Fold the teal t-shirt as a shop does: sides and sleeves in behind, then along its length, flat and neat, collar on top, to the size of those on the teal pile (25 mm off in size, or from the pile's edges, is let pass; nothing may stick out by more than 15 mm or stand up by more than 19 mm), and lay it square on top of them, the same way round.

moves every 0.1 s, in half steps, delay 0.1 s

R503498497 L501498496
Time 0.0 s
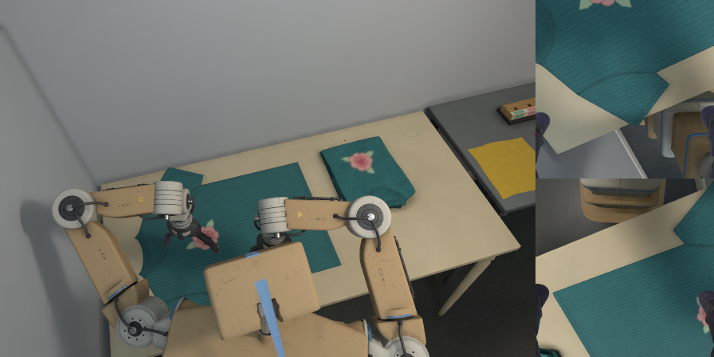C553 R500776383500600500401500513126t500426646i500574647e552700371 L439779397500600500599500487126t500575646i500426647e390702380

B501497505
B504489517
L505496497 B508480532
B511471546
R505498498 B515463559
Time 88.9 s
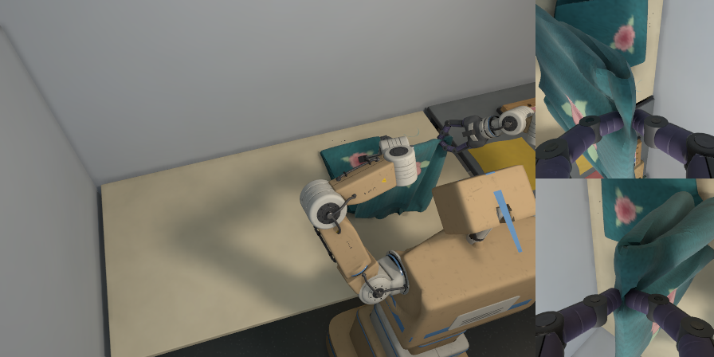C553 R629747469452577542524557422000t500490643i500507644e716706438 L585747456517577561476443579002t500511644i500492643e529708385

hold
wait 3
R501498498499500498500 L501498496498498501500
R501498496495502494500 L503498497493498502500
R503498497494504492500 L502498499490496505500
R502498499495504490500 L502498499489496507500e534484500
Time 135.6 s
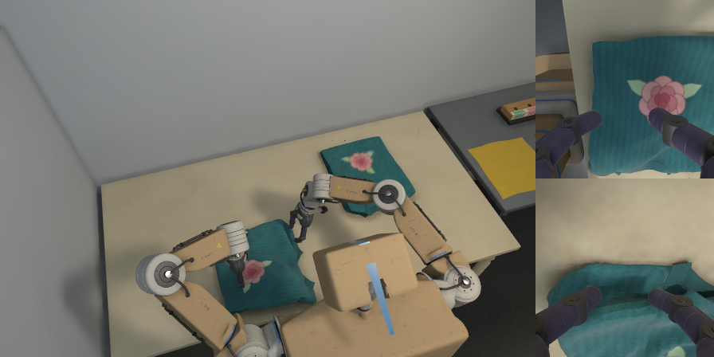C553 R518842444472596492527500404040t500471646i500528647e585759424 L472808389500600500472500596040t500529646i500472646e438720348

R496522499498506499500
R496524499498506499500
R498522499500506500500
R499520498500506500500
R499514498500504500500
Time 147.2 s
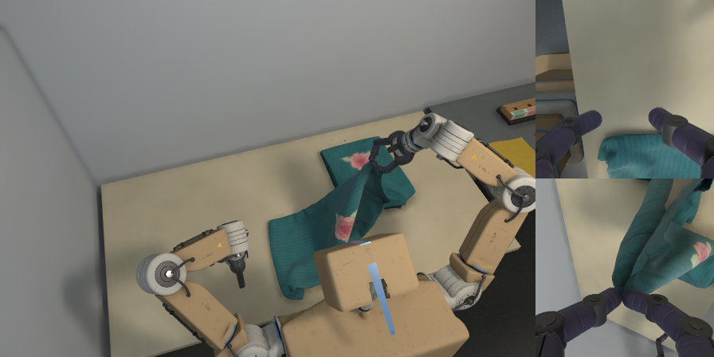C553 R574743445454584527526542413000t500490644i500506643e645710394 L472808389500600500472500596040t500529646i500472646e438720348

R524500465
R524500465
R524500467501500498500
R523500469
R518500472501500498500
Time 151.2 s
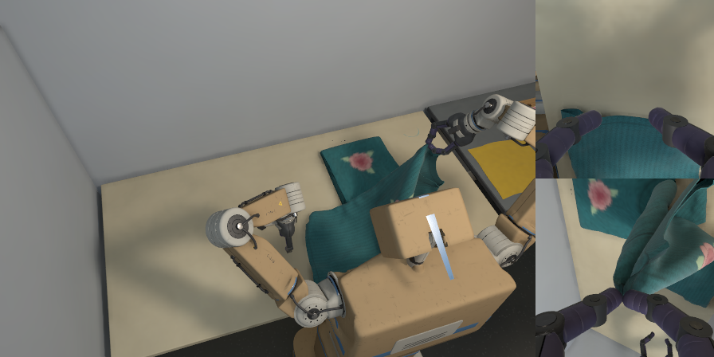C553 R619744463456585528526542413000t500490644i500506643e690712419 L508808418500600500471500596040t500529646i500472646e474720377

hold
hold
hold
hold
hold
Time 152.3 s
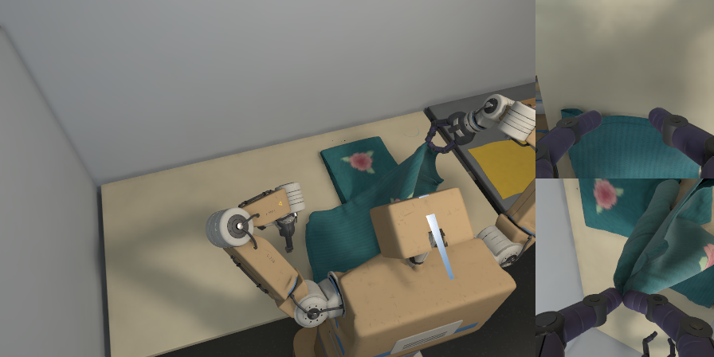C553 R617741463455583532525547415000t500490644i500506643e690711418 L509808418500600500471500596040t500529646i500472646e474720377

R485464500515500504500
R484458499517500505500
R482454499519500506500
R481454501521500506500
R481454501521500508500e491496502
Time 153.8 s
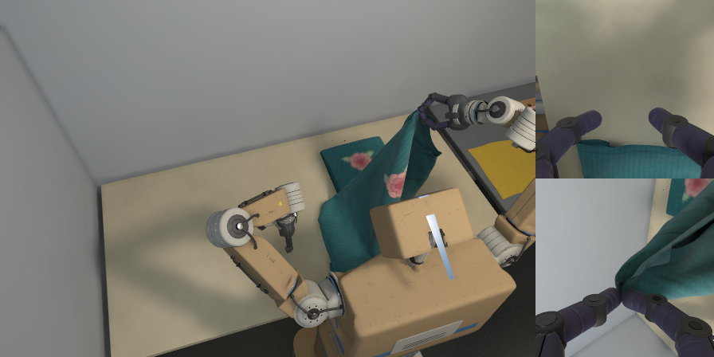C553 R605714466446558562517579441000t500490644i500505643e684706413 L508808418500600500471500596040t500529646i500472646e474720377

hold
hold
hold
hold
hold
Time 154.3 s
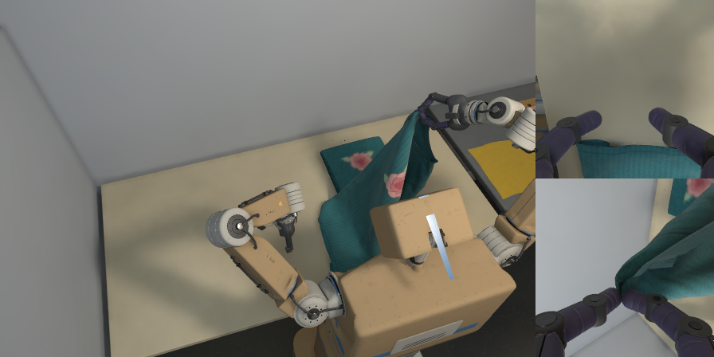C553 R605714466446557562517579441000t500490644i500505643e685706413 L508808418500600500471500596040t500529646i500472646e474720377

hold
hold
L511502512501502496500
L523508528502506492500i500499500
L533516539505508491500
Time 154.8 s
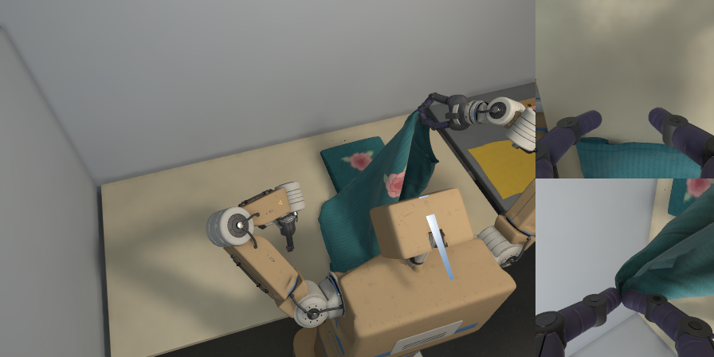C553 R605714466446557562517579441000t500490644i500505643e685706413 L511809421503600500473501596040t500529646i500472646e475721380

L539520547507510490500t500501500
L544522550506512487500i500499500
L550526556506514485500t500501500i500498500
R501498496 L556532560509514484500t500501500
L559536561509514482500t500501500
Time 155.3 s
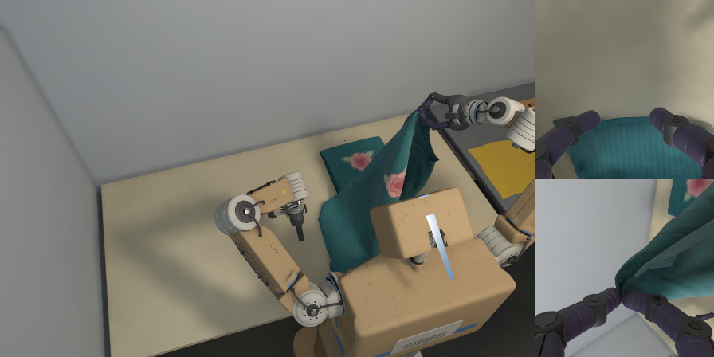C553 R605714466446557562517579441000t500490644i500505643e685706413 L524817436515599504485498599043t500530646i500470646e479728393

L561538557509512484500e523536550
L561538555508510486500e529534550
L560540551507506491500e539534551
L558540546
L553538540502500499500
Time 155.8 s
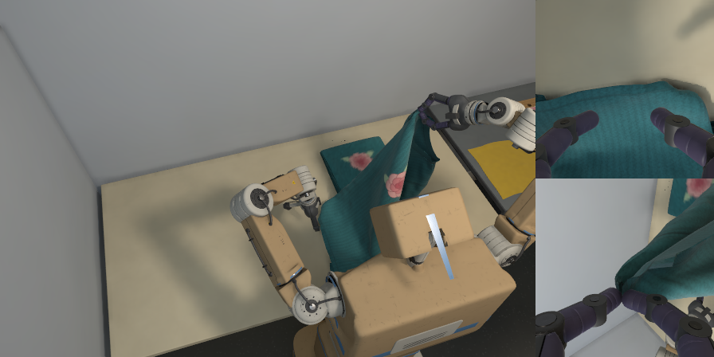C553 R606714466446558562517579441000t500490644i500505643e685706413 L540828451524597506492495600044t500531646i500470646e489737407

L546534534
L538528526
L530522517
L516512509
hold
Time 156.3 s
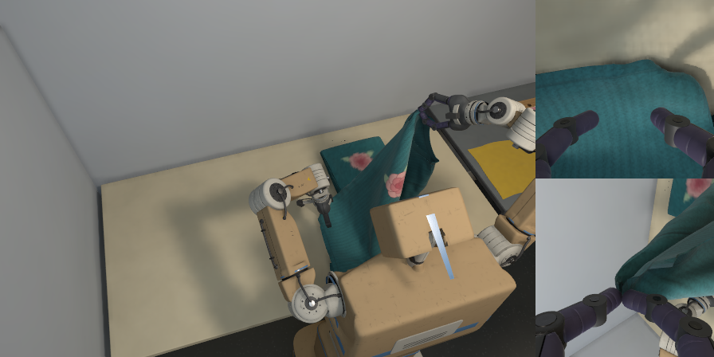C553 R606714466446557562517579441000t500490644i500505643e685706413 L550835458525597507492495600044t500531646i500470646e498743414

hold
hold
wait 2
L497496497
L494496498
hold
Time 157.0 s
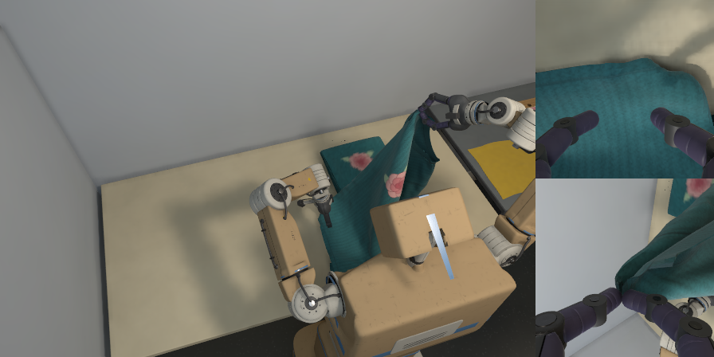C553 R606714466446557562517579441000t500490644i500505643e685706413 L549835458525597507492495600044t500531646i500470646e498743414

L499498498
hold
L499498496
L498498487499498502500
L496496476498496506500
L497496466498496508500
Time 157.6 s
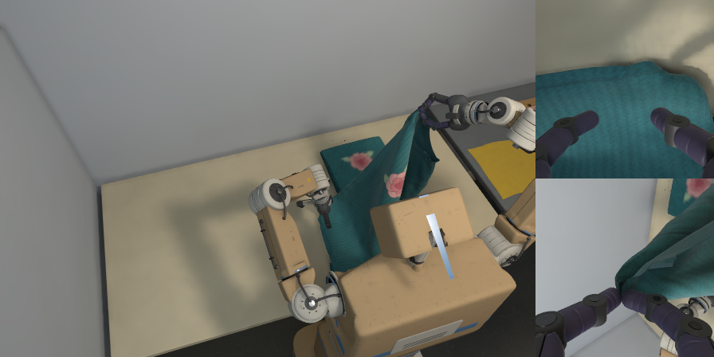C553 R606714466446557562517579441000t500490644i500505643e685706413 L548835456523597507490495599044t500531646i500470646e497743414

L499498460495496509500
L499498454495494511500
L500498450494492513500t500501500i500499500
L501498446494492515500e527480500
L504500443493492517500e533480501
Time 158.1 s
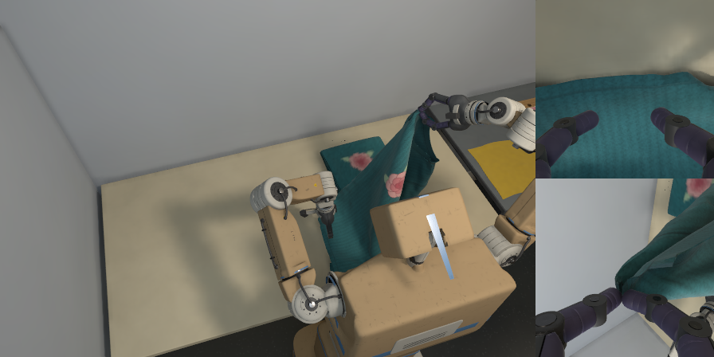C553 R606714466446557562517579441000t500490644i500505643e685706413 L548835444512599504485498599045t500531646i500469646e500739413

L508500442493492517500
L511500441494492515500
L513502439497494512500
L516506438
L518514439498500501500
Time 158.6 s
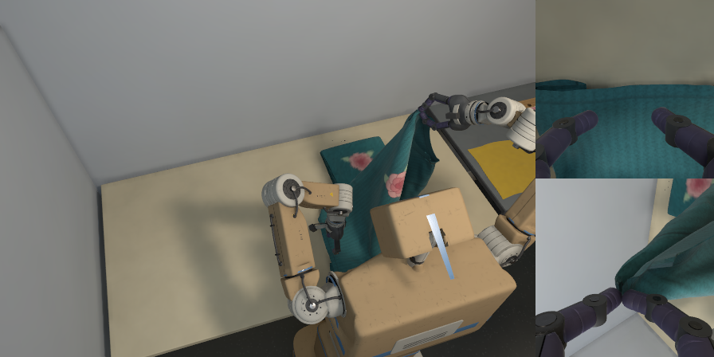C553 R606714466446557562517579441000t500490644i500505643e685706413 L551837428500600501479499598046t500531646i500469646e508736414

L517520440
L513522454
L509524467
L506526481
L501530488
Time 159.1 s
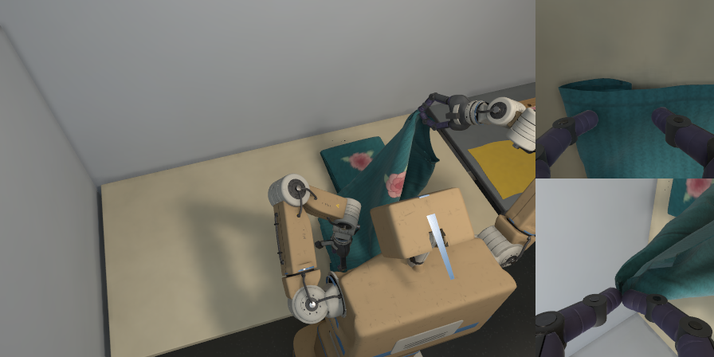C553 R606714466446557562517579441000t500490644i500505643e685706413 L555844417500600500479500598046t500531646i500469646e511741416

L500530494
L499526496
L499514498
hold
hold
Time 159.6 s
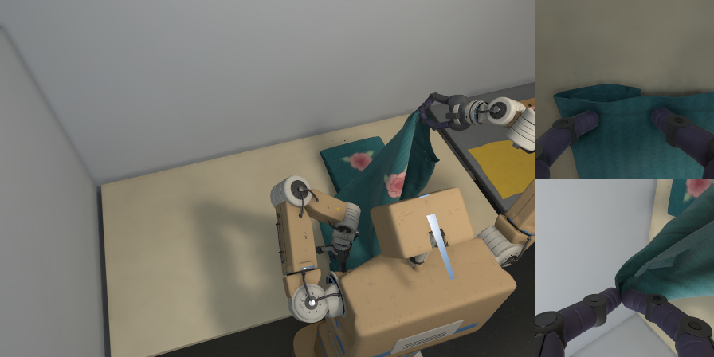C553 R606714466446557562517579441000t500490644i500505643e685706413 L555849417500600500479500598045t500531646i500469646e512745418

hold
Lt500491498i500513497
Lt500481495i500527492
Lt500474491i500536486
Lt500482494i500524491
Lt500494500i500507500
Lt500497501i500503501
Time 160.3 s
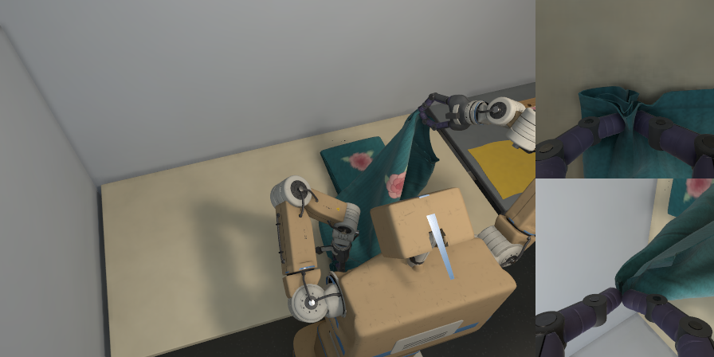C553 R606714466446557562517579441000t500490644i500505643e685706413 L555849417500600500479500598003t500513641i500493639e512745418

Lt500503502i500495503
Lt500510503i500486505
Lt500512503i500483505
Lt500512503i500484504
Lt500509502i500486503
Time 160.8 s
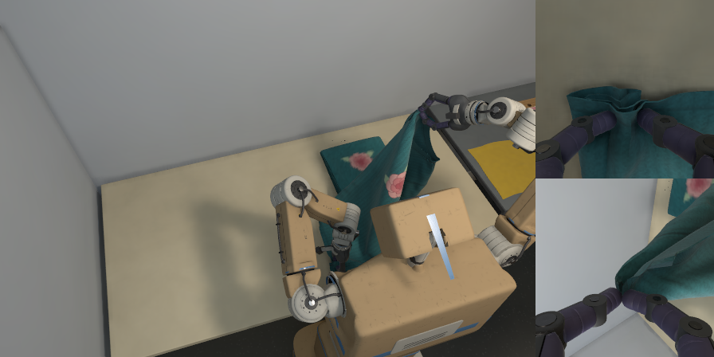C553 R606714466446557562517579441000t500490644i500505643e685706413 L555849417500600500479500598024t500522645i500481645e512745418

Lt500506501i500488502
hold
Lt500496499i500504500
Lt500484496i500521494
Lt500474490i500535485
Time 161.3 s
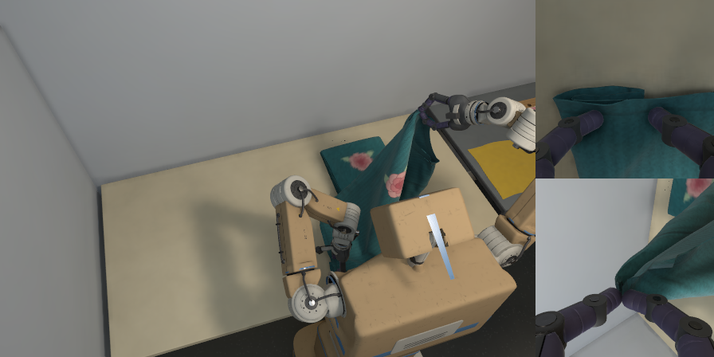C553 R606714466446557562517579441000t500490644i500505643e685706413 L555849417500600500479500598034t500526646i500475646e512745418

Lt500473488i500537481
Lt500485494i500520491
Lt500490497i500513495
Lt500494499i500508498
Lt500506503i500493504
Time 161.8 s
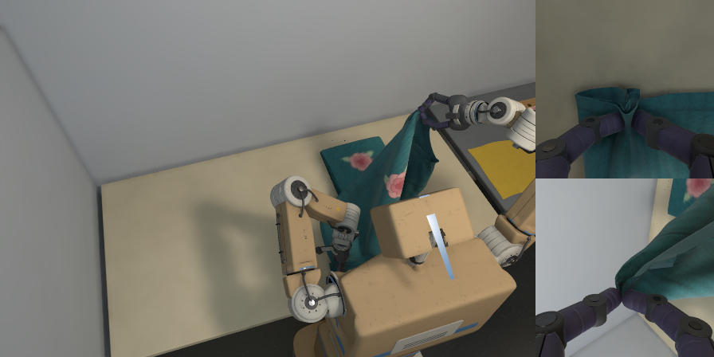C553 R606714466446557562517579441000t500490644i500505643e685706413 L555849417500600500479500598002t500512643i500493642e512745418

Lt500502501i500499502
Lt500496499i500506499
Lt500487495i500518492
Lt500480490i500527484
Lt500476487i500531479
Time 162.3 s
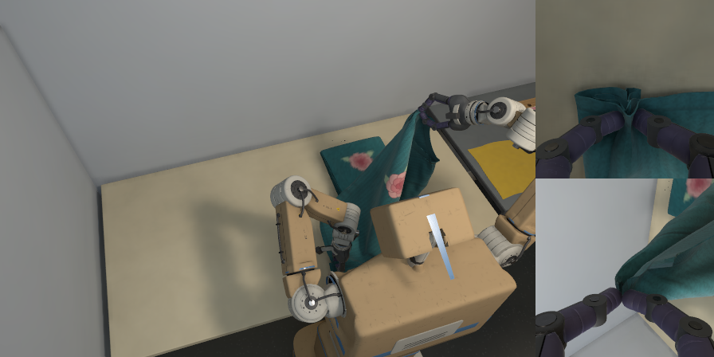C553 R606714466446557562517579441000t500490644i500505643e685706413 L555849417500600500479500598002t500512644i500494643e512745418

Lt500476487i500532478
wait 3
L499498498
L496488499
L492478500e495478490
L488468499
L487462501
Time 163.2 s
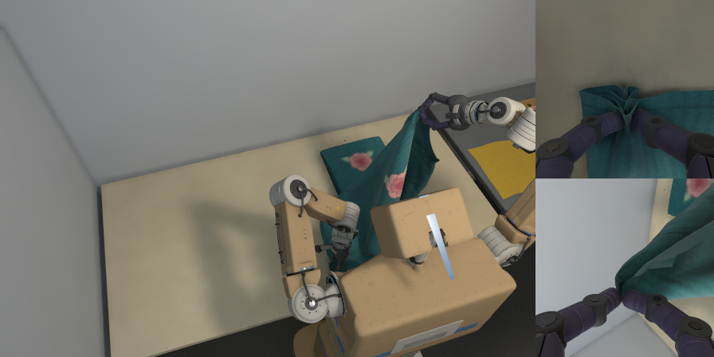C553 R606714466446557562517579441000t500490644i500505643e685706413 L554845417500600500479500598002t500512644i500494643e511741417

L485458502
L485460500
L487466501
L492474500
L496484499
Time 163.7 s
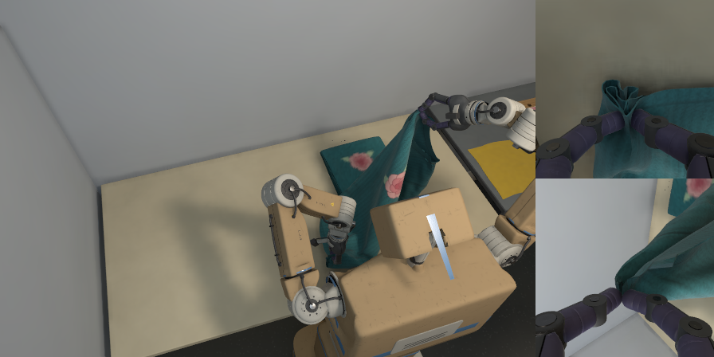C553 R606714466446557562517579441000t500490644i500505643e685706413 L550836418500600500479500598002t500512644i500494643e506734412

hold
hold
hold
L489486501
L480474505502498501500
